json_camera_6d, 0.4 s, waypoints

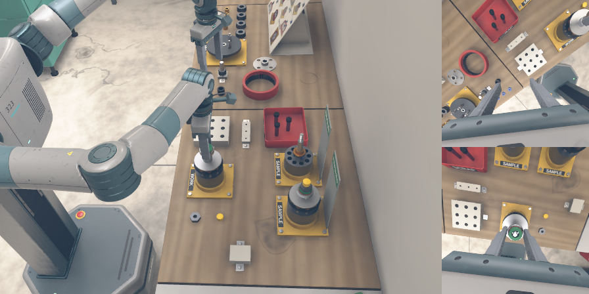R -43 5 1216, 6 65 76, -6 76 -65, 45. L -32 -287 1366, 6 65 76, -55 65 -52, 80. Base. Camera 1094, -6 -65 -76
{"right": {"position": [-0.043, 0.005, 1.216], "rotation": [0.996, 0.002, -0.085, -0.056, 0.759, -0.648], "gripper": 0.045}, "left": {"position": [-0.032, -0.287, 1.366], "rotation": [0.831, 0.384, -0.402, -0.553, 0.654, -0.517], "gripper": 0.080}, "base": [0.000, 0.000, 0.000]}

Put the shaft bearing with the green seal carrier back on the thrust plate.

{"right": {"position": [-0.042, 0.021, 1.234], "rotation": [0.996, 0.002, -0.086, -0.057, 0.760, -0.647], "gripper": 0.035}, "left": {"position": [-0.032, -0.287, 1.366], "rotation": [0.831, 0.384, -0.402, -0.553, 0.653, -0.518], "gripper": 0.080}, "base": [0.000, 0.000, 0.000]}
